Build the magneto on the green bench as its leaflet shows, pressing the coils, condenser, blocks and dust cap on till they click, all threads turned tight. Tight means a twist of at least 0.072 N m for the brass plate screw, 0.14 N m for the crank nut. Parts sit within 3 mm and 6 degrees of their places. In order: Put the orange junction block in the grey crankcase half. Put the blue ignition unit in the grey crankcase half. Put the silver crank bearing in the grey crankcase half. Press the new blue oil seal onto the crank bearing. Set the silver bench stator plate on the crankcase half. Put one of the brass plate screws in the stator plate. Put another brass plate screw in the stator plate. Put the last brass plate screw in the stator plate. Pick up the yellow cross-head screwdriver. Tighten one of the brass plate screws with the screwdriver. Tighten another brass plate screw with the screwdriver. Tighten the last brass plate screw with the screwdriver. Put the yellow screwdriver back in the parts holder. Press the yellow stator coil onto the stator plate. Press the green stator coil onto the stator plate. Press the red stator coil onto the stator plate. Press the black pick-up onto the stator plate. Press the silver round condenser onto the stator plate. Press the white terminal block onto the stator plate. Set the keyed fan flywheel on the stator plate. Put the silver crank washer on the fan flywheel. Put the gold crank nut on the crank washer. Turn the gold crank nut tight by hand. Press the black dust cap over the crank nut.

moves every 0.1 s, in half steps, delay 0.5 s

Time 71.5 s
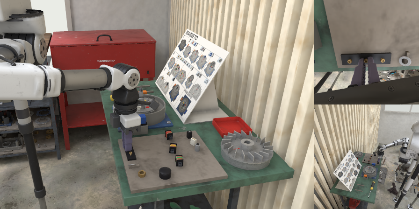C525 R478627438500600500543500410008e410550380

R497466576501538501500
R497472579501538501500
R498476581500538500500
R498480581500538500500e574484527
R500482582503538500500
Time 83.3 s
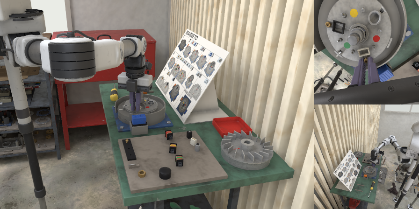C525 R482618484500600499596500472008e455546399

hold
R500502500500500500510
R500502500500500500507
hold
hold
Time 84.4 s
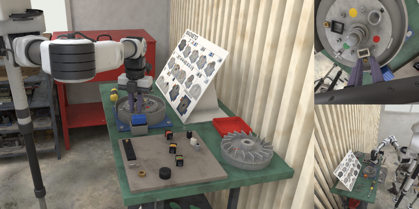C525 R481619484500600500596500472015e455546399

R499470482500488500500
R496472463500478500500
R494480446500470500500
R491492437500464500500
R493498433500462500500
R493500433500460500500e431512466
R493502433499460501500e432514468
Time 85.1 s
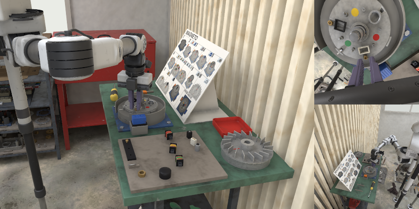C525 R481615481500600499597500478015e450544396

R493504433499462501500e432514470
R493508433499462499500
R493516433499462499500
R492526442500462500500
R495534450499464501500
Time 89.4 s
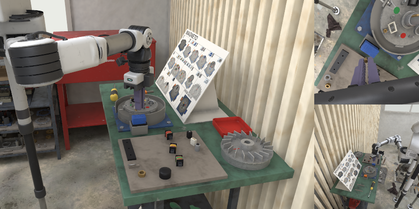C525 R487607470500600499541501591008e445544393

R528510566500462500500
R526518563500464500500
R525526556501466499500
R517528539501474499500
R509528522500482500500
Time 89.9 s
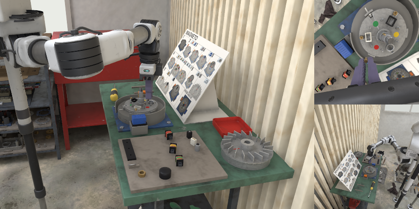C525 R495606488500600499508501600008e462545406

R502518509500490500500
Re501510499
R500500500
hold
R500502500
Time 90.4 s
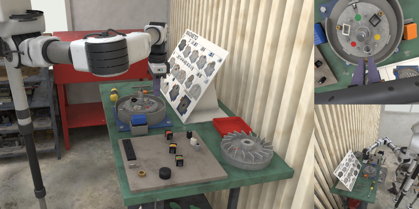C525 R501612501500600499479501598008e472549417

R500510500
R501518501
R501518501
R501514501
R500510500
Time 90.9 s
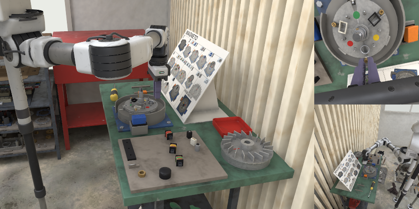C525 R501613502500600499476501597008e472551417

R500508500
hold
hold
hold
R500504500
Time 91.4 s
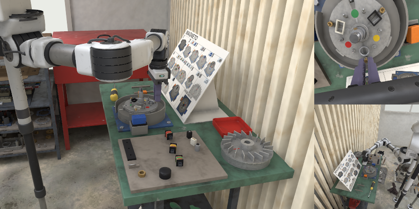C525 R501617502500600499476501597008e473552417

R500506500
R500508500
R500506500
hold
hold
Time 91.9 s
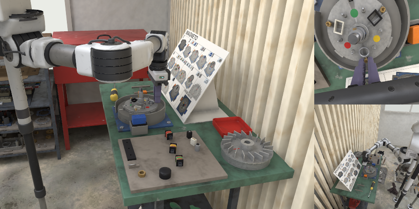C525 R501618502500600499476501597008e473553417

R500502500500500500510
R500502500500500500507
hold
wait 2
R500502500
hold
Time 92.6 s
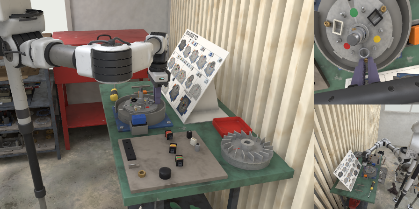C525 R501619502500600499476501597008e473553417

hold
R500490500
R499478501500502500533
R494468508499512501500
R487468518498522504500
R479474527500532506500
R473482536501536507500
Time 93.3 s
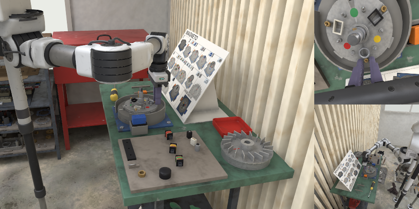C525 R501619502500600499476500597015e473553417

R470488538500538508500
R470492538501538510500
R469494537502538509500
R467496538502538509500
R466498537502538509500
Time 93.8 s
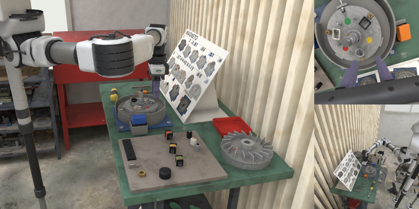C525 R498612507497600499494501600048e475549421

R465500535504538507500
R463502534504538507500
R462502532504538507500
R461504531504538507500
R459504530505538506500
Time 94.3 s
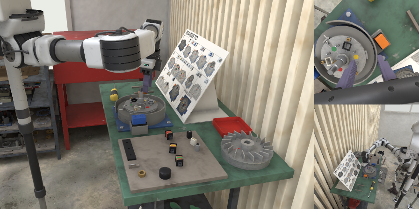C525 R489610516489599502528501596048e478549427

R459506527505538506500
R461506525505538506500
R459508524505538506500
R458508522507538505500
R458510520508540506500
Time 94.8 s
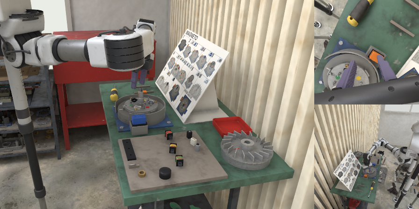C525 R479611525486598510559501581048e480549429

R458512517508540506500
R458514517507538505500
R458516517507538502500e503512503
R463520515507536502500e503512503
R468524513508534503500e501512504
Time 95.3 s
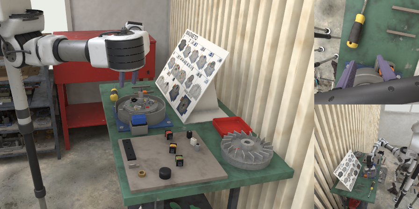C525 R468613531487597520583500556048e480550429

R480524508506528503500e503514503
R488520505504522502500e503514500
R494514503
hold
hold
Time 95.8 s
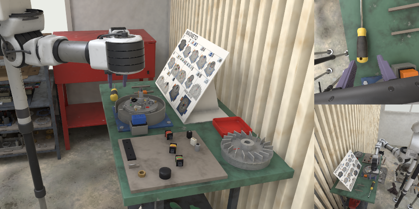C525 R458617535493595530597500524048e480552429

hold
R500524506
R499546514
R498554515500502500500
R498544513
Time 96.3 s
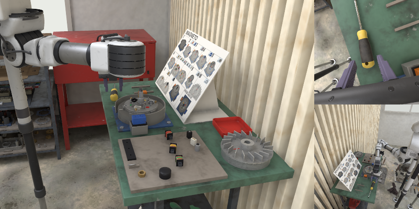C525 R456621536496594533599500512048e481554430

R498526507
hold
R500500500
R500498500500500500492
hold
